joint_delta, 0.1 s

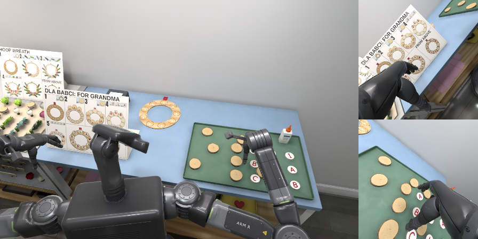R joints 102 124 -55 127 93 -80 30, 304 -512 99, 0 0 -100, 92 -40 0, 96, tips 15 -12 123, 23 106 124, 6 106 125, -10 40 67, -21 38 62. L joints 105 96 -42 130 120 -84 6, 339 308 146, 3 -3 -100, -79 61 -4, 96, tips 15 12 123, 21 -106 124, 4 -106 125, -13 -107 122, -28 -104 102. Torso joints 107. Base. Camera -246 -168 880, 70 -7 -71, -11 -99 -1

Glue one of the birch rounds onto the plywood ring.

R506491489501513513467481t500515501i500488501m500487500r500500500l500501498
